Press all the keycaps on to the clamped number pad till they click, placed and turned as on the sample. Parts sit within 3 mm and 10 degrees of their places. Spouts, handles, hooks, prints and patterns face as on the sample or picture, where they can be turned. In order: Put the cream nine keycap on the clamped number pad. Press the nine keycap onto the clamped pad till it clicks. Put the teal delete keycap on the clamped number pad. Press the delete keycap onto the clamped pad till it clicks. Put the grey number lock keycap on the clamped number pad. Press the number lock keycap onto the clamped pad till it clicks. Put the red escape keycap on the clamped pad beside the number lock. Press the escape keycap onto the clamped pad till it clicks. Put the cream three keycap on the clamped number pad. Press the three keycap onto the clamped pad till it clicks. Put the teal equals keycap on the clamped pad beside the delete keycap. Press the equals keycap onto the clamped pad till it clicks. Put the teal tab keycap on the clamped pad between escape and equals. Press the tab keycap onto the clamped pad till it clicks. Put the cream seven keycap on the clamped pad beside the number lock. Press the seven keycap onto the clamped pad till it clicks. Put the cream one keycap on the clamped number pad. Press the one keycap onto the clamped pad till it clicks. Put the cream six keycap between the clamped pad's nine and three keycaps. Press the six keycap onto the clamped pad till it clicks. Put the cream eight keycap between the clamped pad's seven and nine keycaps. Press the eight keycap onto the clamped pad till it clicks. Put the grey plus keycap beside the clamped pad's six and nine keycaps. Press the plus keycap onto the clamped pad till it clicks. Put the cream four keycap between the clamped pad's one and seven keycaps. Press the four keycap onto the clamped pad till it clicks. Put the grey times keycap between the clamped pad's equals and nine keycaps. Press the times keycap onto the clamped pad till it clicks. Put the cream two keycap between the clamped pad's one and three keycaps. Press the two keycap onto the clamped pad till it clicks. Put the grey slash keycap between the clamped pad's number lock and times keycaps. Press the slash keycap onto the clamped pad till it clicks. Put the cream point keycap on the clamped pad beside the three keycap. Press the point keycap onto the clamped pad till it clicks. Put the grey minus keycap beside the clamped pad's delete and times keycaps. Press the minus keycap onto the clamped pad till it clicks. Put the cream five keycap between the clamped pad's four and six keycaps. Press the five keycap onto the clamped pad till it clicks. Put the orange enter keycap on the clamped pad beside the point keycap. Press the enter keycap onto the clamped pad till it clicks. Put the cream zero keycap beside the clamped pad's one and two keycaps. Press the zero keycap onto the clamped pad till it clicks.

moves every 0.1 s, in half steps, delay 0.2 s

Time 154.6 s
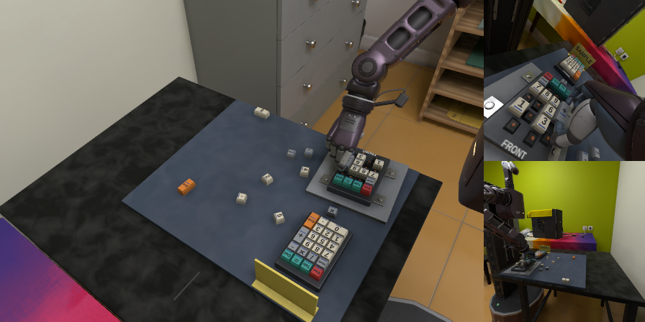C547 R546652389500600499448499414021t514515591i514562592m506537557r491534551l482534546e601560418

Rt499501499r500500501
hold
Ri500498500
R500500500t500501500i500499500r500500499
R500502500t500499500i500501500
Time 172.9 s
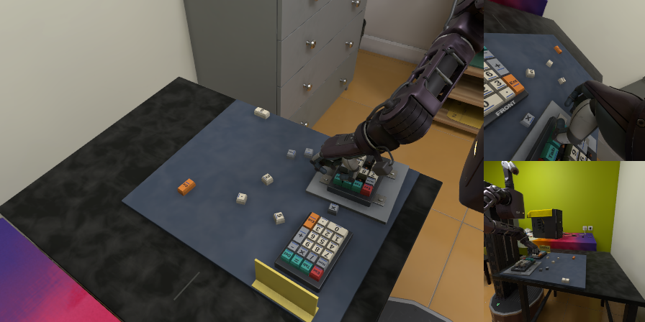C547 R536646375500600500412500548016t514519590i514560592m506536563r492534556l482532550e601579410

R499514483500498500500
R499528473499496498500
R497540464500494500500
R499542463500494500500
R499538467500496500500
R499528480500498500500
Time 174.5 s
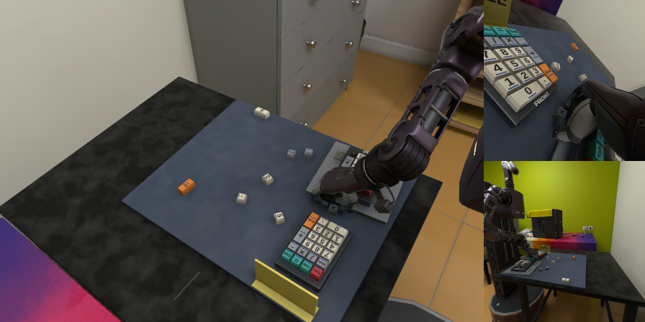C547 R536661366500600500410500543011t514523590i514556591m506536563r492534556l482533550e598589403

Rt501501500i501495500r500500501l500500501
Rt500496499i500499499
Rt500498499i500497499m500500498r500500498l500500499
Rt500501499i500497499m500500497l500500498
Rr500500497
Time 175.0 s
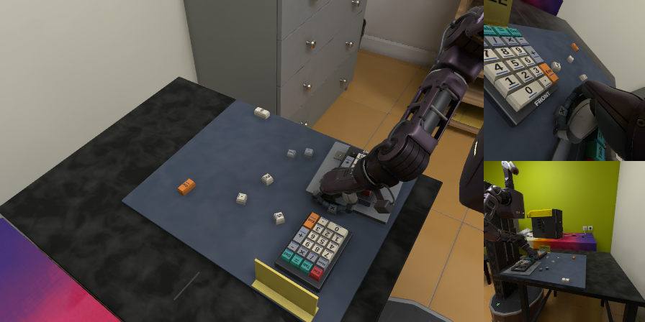C547 R536661366500600500410500543008t515525590i515552591m506537562r492534556l482533550e598589403

Rm500500497l501500498
Rt500502499i500497499r500500498
R500498500r500501498l500501498
R498490501
R498480504e497486512
R496466514500502500500
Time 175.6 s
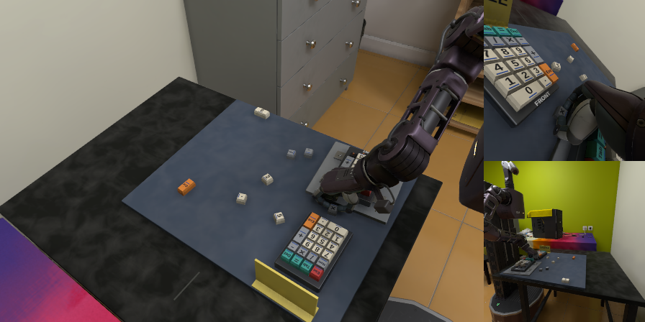C547 R536661366500600500410500543007t514525590i515551591m506537558r492534552l482533547e598589403

R496454527500504500500
R497444541500506500500
R505442547500506500500
R523460548502508499500
R542484543502510499500
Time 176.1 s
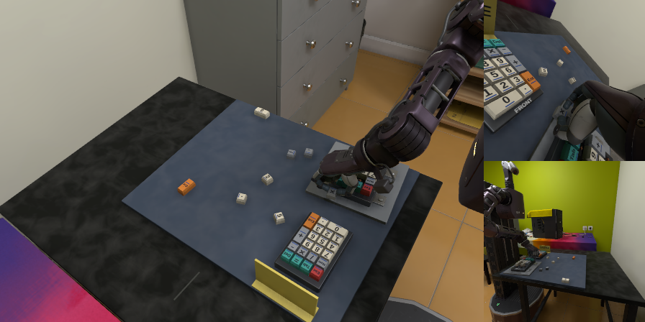C547 R535651372500600500411500545007t514525590i515551591m506537558r492535551l482534546e600582408

R547502527500508500500
R543508512500506500500
R531510504
R518510501
hold
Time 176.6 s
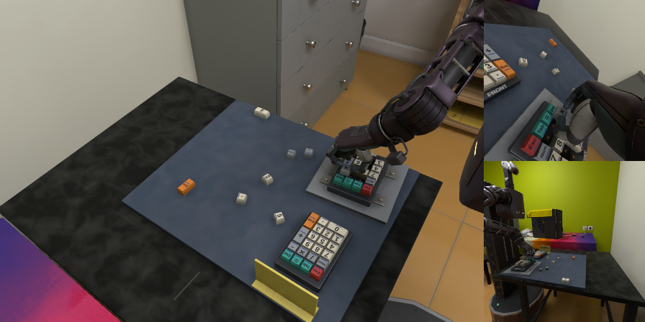C547 R545646381500600500414500551007t514525590i515551591m506537558r492535551l482534546e610573411

hold
hold
hold
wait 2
R499510498500504500500
R500520500500506500500
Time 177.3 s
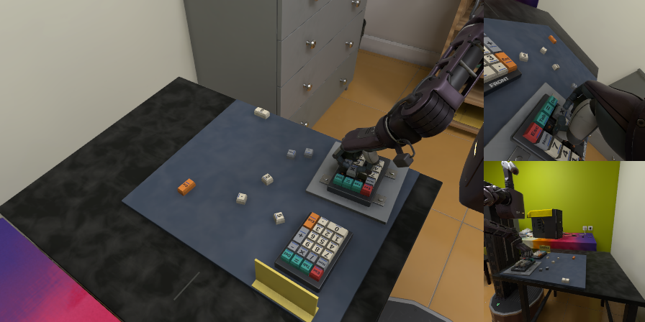C547 R547648381500600500414500551007t514525590i515551591m506537558r492535551l482534546e612573410

R500522500500506500500
R500514500t500501500i500498499r500500501
R499508498l501500501
hold
Rt500502499m500500501
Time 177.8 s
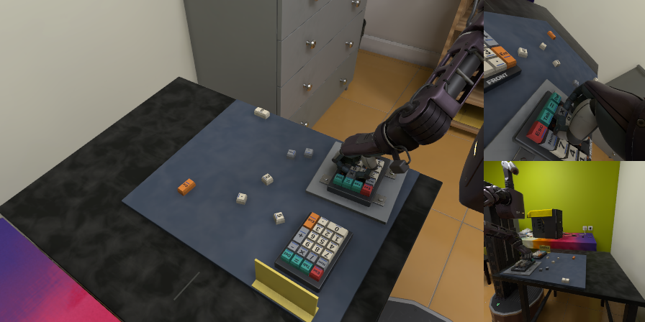C547 R547652381500600500416500554007t514525590i515551591m506537558r492535551l482534546e611575409

hold
Rt500501499
Rt500501500i500499500m500500499
R500500500t500499500i500501500m500500499
Rt500496501i500503500
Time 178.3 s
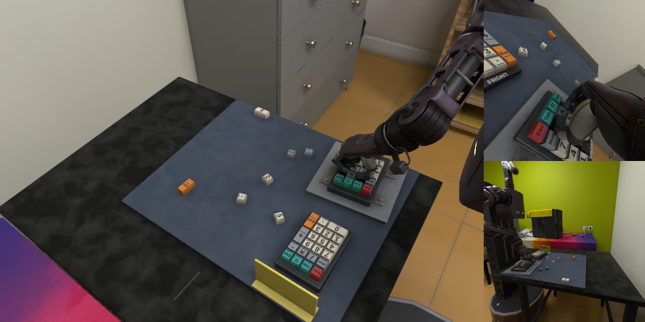C547 R547652381500600500416500554007t514525590i515551591m506537559r492535552l482534547e611575409

Rt499494501i499506500
R499494498t499496500i499507500m500500502r500500501l500500501e497492505
R500488497t500498499m500500503r500499502
R500484497496500495500m500500504r500499503l500500501
R505484493493500488500r500500502l500500501
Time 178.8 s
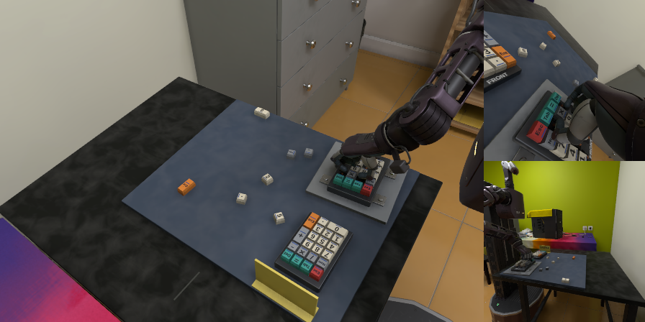C547 R547651381500600500416500554015t514520591i514558591m506537559r492535553l482534548e610575410

R516486488490500485500r500500502
R525494483489500483500r500500501l500500501
R520498487493500488500
Rl500499501
hold
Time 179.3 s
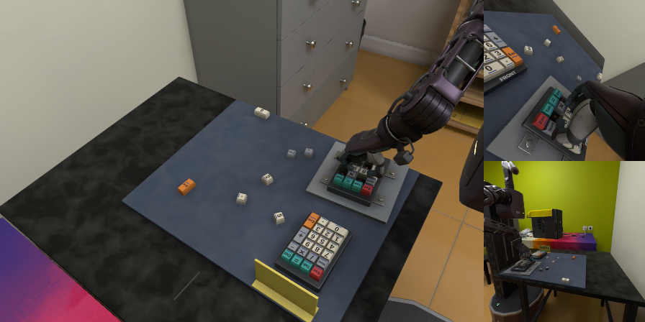C547 R552648379511599493417513554016t514520590i514559591m506537562r492534555l482534549e611572411

hold
R500506497
R502512496
R500516497
R500520500
R500524500
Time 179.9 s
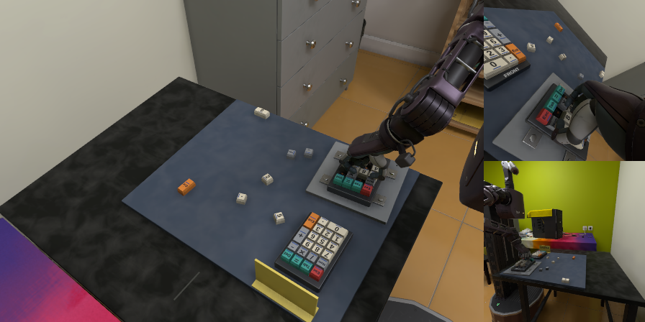C547 R552650378512599492417514554016t514520590i514559591m506537562r492534556l482533550e611572411

R503530498
R503528498i499504504
Ri498506507
Rt500500501i498507508
Ri498509509
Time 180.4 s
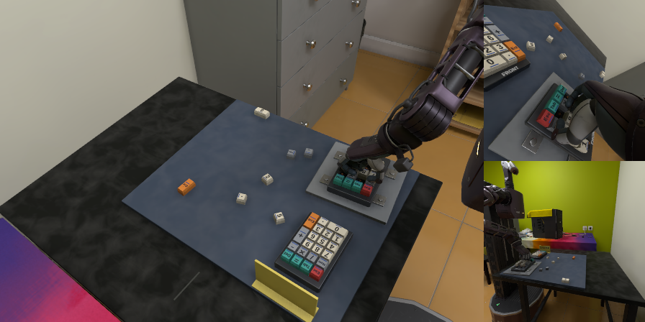C547 R552652378510599493417512554014t514519590i515555586m506537562r492534556l482533550e610574410

R505520496i498510509
R505502496i497511510
R505482496i497512510
R497478500502500503500i498511507
R487480503510500513500
R470486504511504514500i501498498
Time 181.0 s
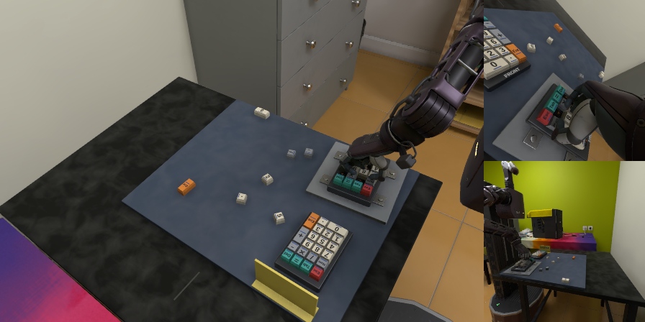C547 R552649378511599493417513554018t514520591i513563596m506537562r492534556l482533550e611573411

R451494506508506514500i501494496e472520500
R430502512506510508500i501493496e452528500
R416508516502512503500i501496497e438532499
R401516520500516500500e424536494
R397522521500520500500e416538488
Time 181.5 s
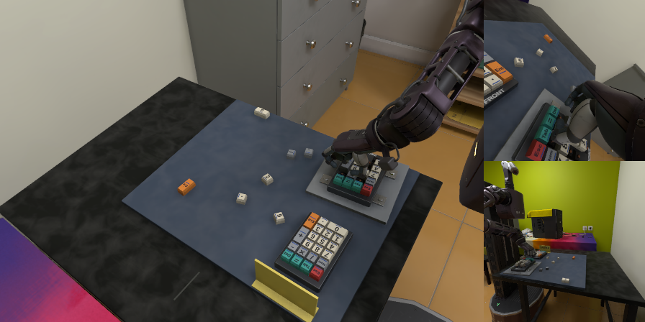C547 R540648380500600500419500559017t514519591i514560593m506537562r492534556l482533550e606576410

R400522518500522500500
R407522518500522500500
R422522514500518500500
R435520511503516500500
R446518510503516500500
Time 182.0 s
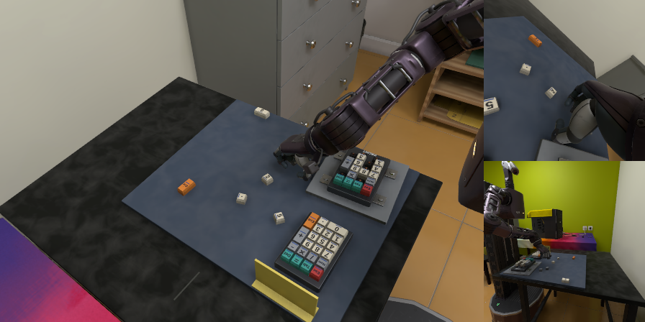C547 R515654386500600499431501573016t514520591i514560592m506537562r492534556l482533550e586586406

R459518507501512502500
R473516504500508500500
R484512502500504500500
hold
hold
